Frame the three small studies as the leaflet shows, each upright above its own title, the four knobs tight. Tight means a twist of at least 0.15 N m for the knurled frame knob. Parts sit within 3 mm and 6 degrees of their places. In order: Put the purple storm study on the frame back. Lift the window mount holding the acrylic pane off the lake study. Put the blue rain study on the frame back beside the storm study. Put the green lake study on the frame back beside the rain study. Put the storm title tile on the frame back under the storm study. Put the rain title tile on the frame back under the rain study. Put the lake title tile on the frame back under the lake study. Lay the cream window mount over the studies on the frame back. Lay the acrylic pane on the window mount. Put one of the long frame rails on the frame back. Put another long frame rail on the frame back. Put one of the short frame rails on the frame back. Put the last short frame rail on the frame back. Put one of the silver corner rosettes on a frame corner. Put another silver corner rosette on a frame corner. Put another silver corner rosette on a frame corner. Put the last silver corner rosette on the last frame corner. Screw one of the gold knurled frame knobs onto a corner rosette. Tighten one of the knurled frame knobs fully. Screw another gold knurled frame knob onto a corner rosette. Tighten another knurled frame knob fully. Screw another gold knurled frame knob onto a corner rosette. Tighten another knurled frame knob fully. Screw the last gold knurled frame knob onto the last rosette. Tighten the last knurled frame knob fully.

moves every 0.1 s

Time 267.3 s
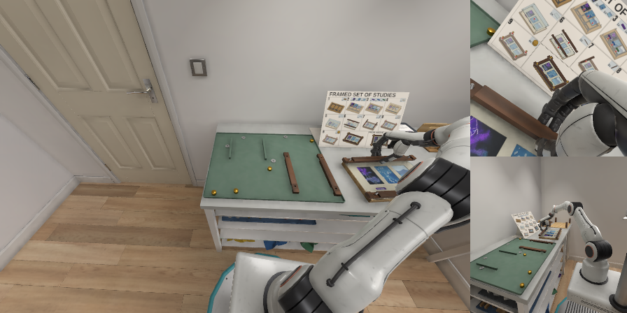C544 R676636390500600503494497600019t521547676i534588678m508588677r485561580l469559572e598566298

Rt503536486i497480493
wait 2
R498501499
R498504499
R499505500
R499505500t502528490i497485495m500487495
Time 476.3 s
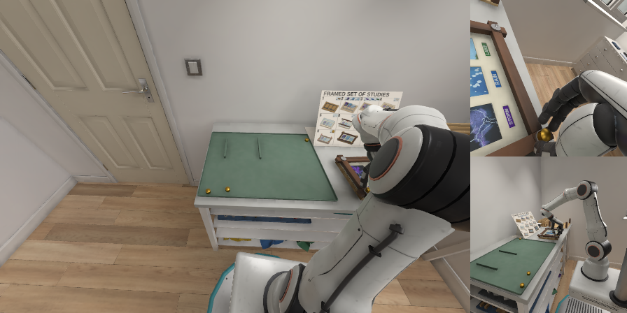C544 R635634343499600499573500432026t521543677i534590678m509590678r486557594l470556584e557537284

R498498499501448500500
R498498499501450500500
R498498499501452500500
R499499499502455500500
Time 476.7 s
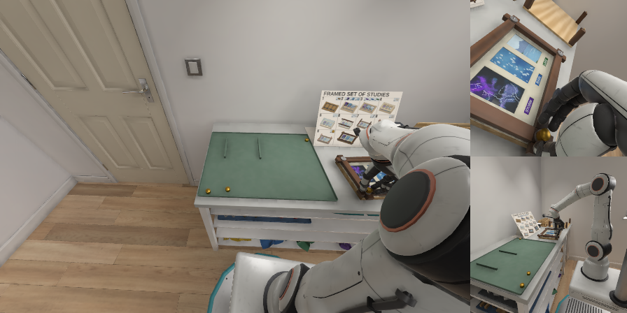C544 R635634343499600498600501491026t521543677i534590678m509590678r486557594l470556584e545532266

R499498499502464499500
R499498499502473499500
R499499499502478500500
R500499498502480500500
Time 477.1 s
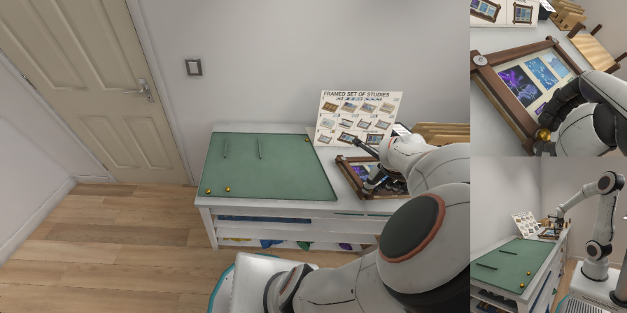C544 R634634343500600498593501536026t521543677i534590678m509590678r486557594l470556584e540532259

R500499499501480500500
R500499499501481500500
R501499499501481501500
R501499499501482501500
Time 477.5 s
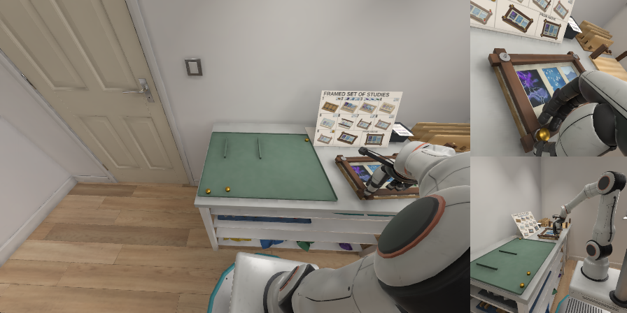C544 R635634343500600498576501565026t521543677i534590678m509590678r486557594l470556584e539532258

R500500499501482500500
R500500499501482500500
R500499499501482501500
R500499499501481501500
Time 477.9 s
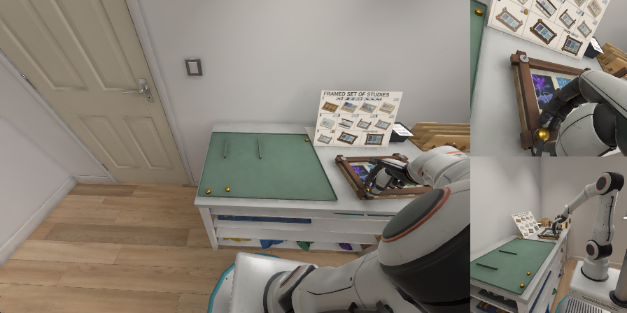C544 R635634343501600498556501583026t521543677i534590678m509590678r486557594l470556584e541532259

R500500500501478501500
R500500500501476501500
R500500500501475502500
R500500500501474502500
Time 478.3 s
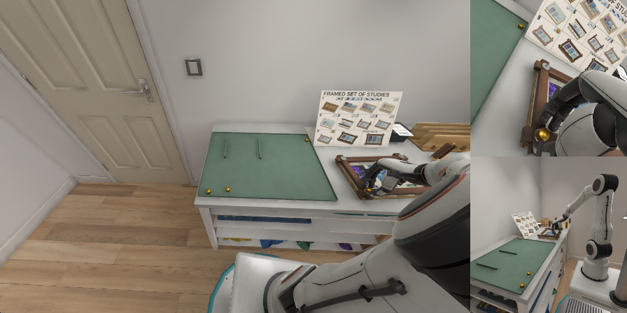C544 R635634343501600499522501598026t521543677i534590678m509590678r486557594l470556584e547532263

R500500500500468502500
R500500499500462502500
R500500499500457502500
R500501500500453502500
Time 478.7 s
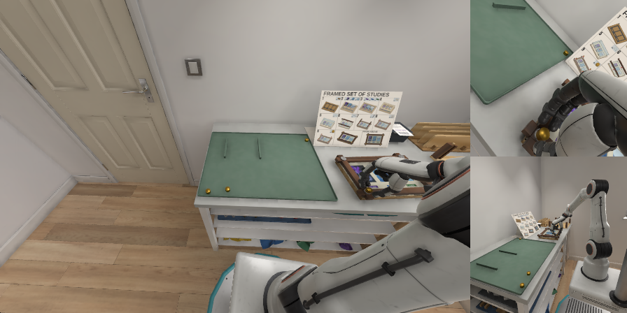C544 R635633343502600500463501593026t521543677i534590678m509590678r486557594l470556584e562535270

R500501500500459502500
R500502500499479503500
R499502500
hold
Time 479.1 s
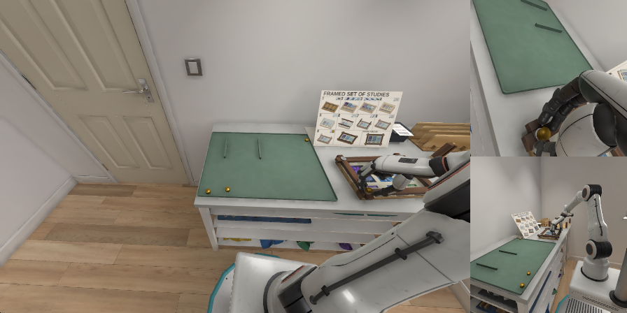C544 R635634343500600499439501579026t521543677i534590678m509590678r486557594l470556584e572540275

hold
R499499499500500500500
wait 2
Rt500506499i500496500m500496500
hold
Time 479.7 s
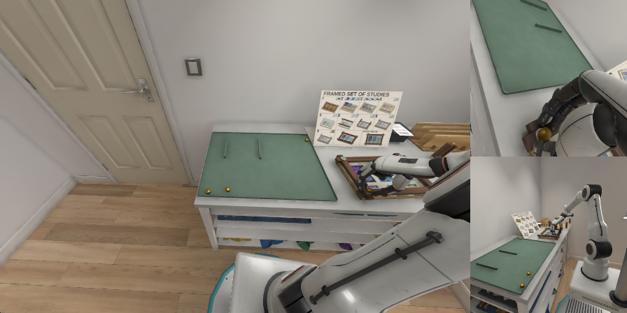C544 R634634343500600499439501579021t521545677i534588678m509588678r486557594l470556584e572540276

Rt500506500i500496500m500495500
Rt500499500i500496500m500495500
Ri500496500
Ri500495500m500499500
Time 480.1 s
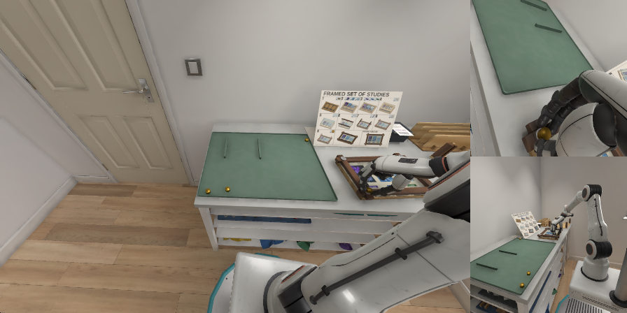C544 R634634343500600499439500579016t521546677i534583678m509583678r486557594l470556584e572540276

Ri500495500m500501500
Ri499495500
Rt501504499i499499499m500498499r500500499
Rt501507499i499498499m500496499r500500496l500500497
R500499500500510500500t501505499i499499499
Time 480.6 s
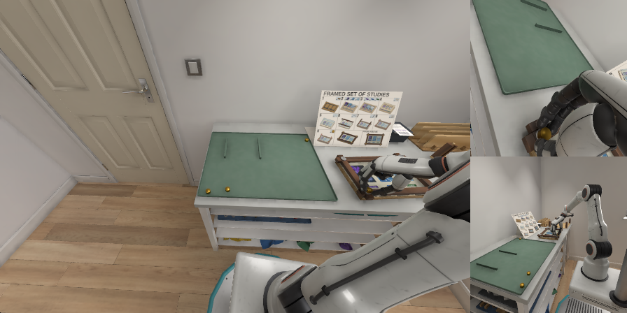C544 R634634343500600499439500579015t521546676i534581678m509583678r486557594l470556584e572540276

R500499500500531499500t500505499i499497499r500500496l501500496
R500499499500544499500t500506499m500497499r500500496l501501496
R499498499501546498500t500507498i499496498r500500496
R499498499501543498500t501508498i499495498m500496498r500501496l500501497
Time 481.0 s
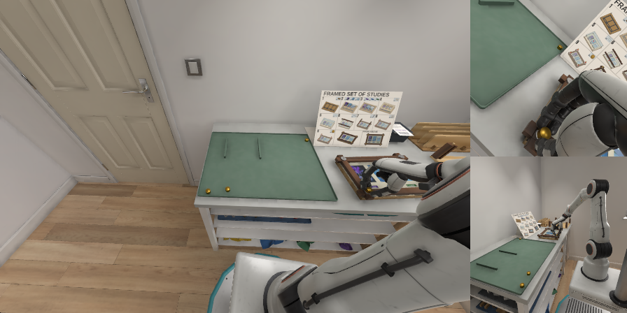C544 R635635343499600499490501599013t521547676i534582678m509583678r486557587l470557578e559535268

R499498500501536498500t501509497m500495498r500501496l500501497
R499498500500529498500t502509497i499494498r499501496l500501497
R499498500500527498500r499501496l500501497
R499498500500525498500l500501497
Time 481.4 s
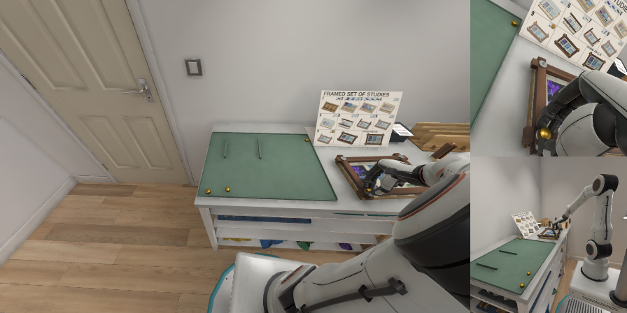C544 R634635343498600499538501593013t521548676i534581678m509583678r486558582l470558575e546532262

R500498500500516498500i499495499r500502498l500501498
hold
hold
Rt501506499i499497499m499496498r499502499
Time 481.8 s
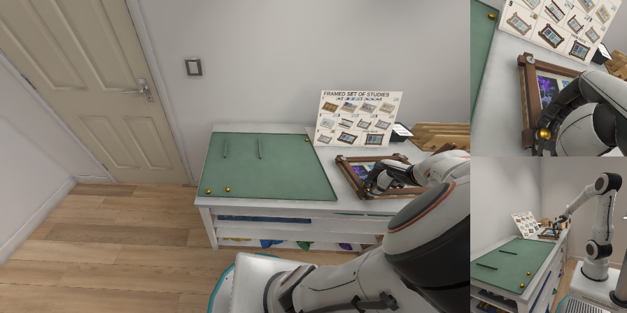C544 R635635343499600500551501586013t521547676i534581678m509582678r486559580l469559573e543532261

hold
hold
R500498500r500501499
hold
R500498500
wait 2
R500498500500508499500t502509498
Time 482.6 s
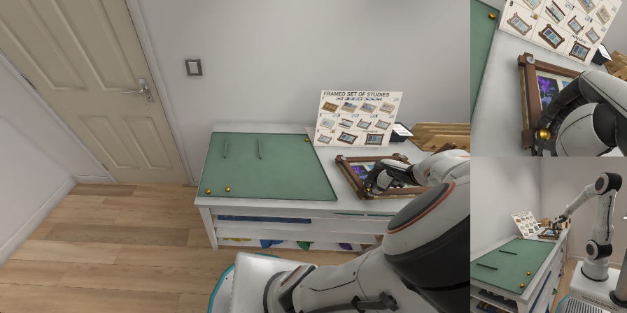C544 R635635343500600499550501586013t521547677i534581678m509582677r486561580l469559572e543532261

R500498500500516499500t502515496i499494498m500494498r500500501
R500498500500518499500t502517494i499492497m500494497r499500500
R500498500500518500500t502520494i498491497m500493497
R500498501500519499500t503521493i498490496m500492496r500500499
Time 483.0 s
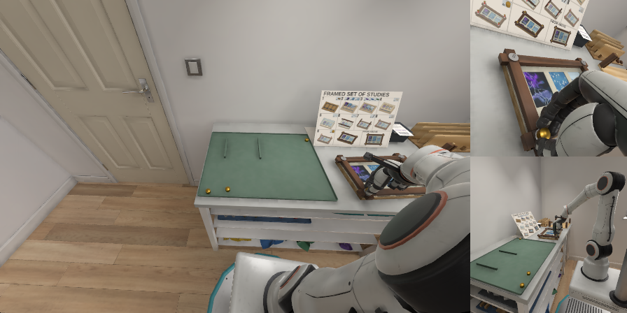C544 R635635343499600500573501568011t520548676i534581678m509581677r485561580l469559573e540532259

R500498501500519499500t503522493m499491496
R500497501500518499500
R500497501499518499500
R500497501499519499500t504522492
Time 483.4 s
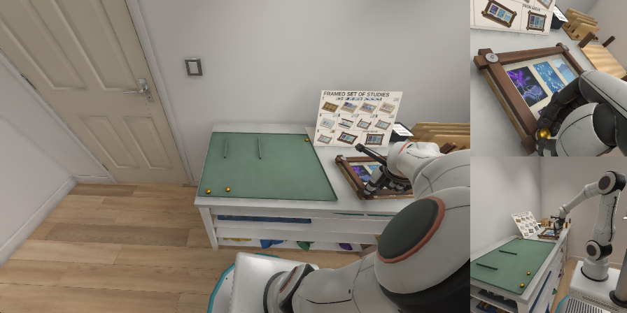C544 R635635343500600500589501545010t520548676i534580677m508580677r486561580l469559572e539532258

R500497501499519499500
R501497501500517499500
R501497501500510500500
hold
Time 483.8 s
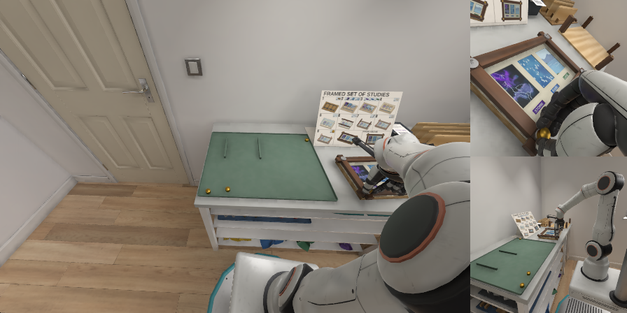C544 R635635343499600500596500527010t520548676i534580677m508580677r486561580l469559572e540532259

hold
hold
R501497500499515499500
R501497500500530499500
